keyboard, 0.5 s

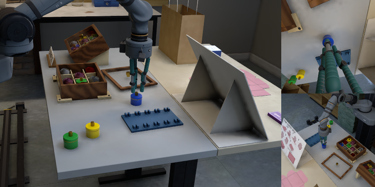R 14 565 1260, 0 100 0, 64 0 77, 27. Base. Camera 1435, 2 42 91, 100 -5 0

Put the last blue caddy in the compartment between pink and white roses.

> f16
